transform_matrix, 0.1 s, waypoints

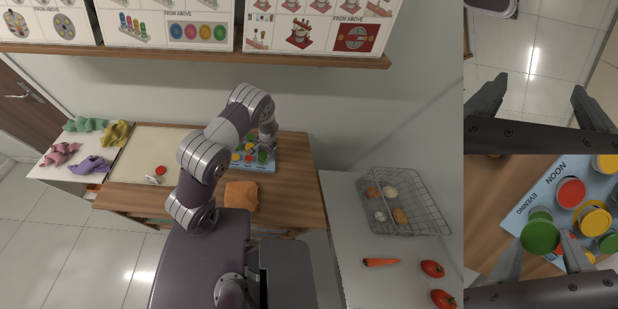R -188 -549 125, -9 -12 -99, 79 -61 0, 55. L 321 432 192, 0 0 -100, 0 100 0, 94. Base. Head -86 57. Camera -56 -70 839, 4 -54 -84, -100 -7 0
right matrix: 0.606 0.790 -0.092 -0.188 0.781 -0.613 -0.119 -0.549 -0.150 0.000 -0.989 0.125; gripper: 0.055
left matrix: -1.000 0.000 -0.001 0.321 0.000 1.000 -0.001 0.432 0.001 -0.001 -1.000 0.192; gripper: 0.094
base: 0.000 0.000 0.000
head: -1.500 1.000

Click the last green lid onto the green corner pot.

right matrix: 0.603 0.790 -0.110 -0.186 0.777 -0.613 -0.143 -0.548 -0.181 0.001 -0.984 0.086; gripper: 0.044
head: -1.484 0.998
